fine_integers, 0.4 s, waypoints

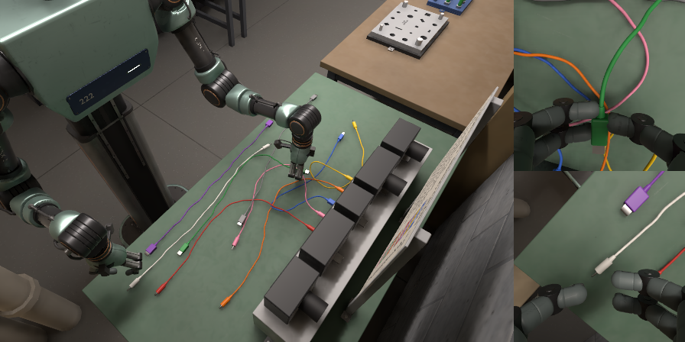R 331 -280 87, 0 0 -100, 64 76 0, 21, tips 0 -20 130, 12 18 130, -12 19 131. L 504 292 65, 2 -1 -100, -33 94 -2, 7, tips 0 14 129, 12 -8 130, -12 -12 130. Base. Camera 799 -262 954, -37 43 -82, 77 63 -2
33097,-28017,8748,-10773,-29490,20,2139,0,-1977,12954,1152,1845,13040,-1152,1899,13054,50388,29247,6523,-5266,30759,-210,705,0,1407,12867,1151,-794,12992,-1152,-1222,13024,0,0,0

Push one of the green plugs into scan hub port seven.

33108,-28023,8747,-10778,-29503,31,2136,0,-2014,12992,1152,1856,13017,-1151,1888,13061,50378,29296,6526,-5270,30758,-206,0,0,-189,11859,1151,570,12185,-1151,198,12223,-1,-4,-210
